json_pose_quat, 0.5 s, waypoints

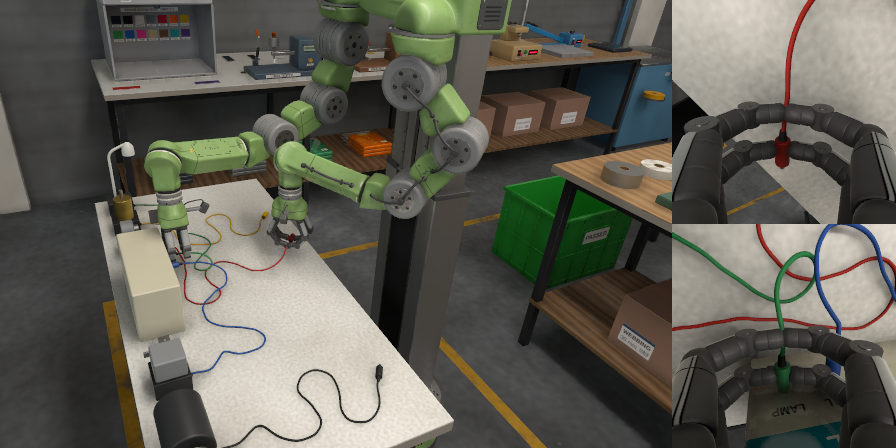R 570 -17 48, -1 16 -99, -4 99 16, 0, tips 18 -5 129, 18 4 130, -18 10 128, -18 -13 129. L 279 -13 33, 1 0 -100, 85 -52 0, 0, tips 19 7 130, 18 -5 131, -18 -13 130, -18 11 130. Base. Camera 657 1135 795, -35 -79 -50, -92 38 5
{"right": {"position": [0.570, -0.017, 0.048], "rotation": [0.005, 0.022, -0.996, -0.081], "gripper": 0.000, "thumb": [0.018, -0.005, 0.129], "index": [0.018, 0.004, 0.130], "middle": [-0.018, 0.010, 0.128], "ring": [-0.018, -0.013, 0.129]}, "left": {"position": [0.279, -0.013, 0.033], "rotation": [0.000, 0.873, 0.488, 0.003], "gripper": 0.000, "thumb": [0.019, 0.007, 0.130], "index": [0.018, -0.005, 0.131], "middle": [-0.018, -0.013, 0.130], "ring": [-0.018, 0.011, 0.130]}, "base": [0.000, 0.000, 0.000]}

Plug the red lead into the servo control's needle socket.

{"right": {"position": [0.571, -0.017, 0.048], "rotation": [0.006, 0.023, -0.996, -0.081], "gripper": 0.019, "thumb": [0.018, -0.018, 0.131], "index": [0.018, 0.018, 0.131], "middle": [-0.018, 0.018, 0.131], "ring": [-0.018, -0.016, 0.130]}, "left": {"position": [0.312, 0.011, 0.062], "rotation": [0.074, 0.792, 0.605, 0.036], "thumb": [0.018, -0.011, 0.115], "index": [0.018, 0.023, 0.106], "middle": [-0.018, 0.015, 0.110], "ring": [-0.018, -0.015, 0.110]}}
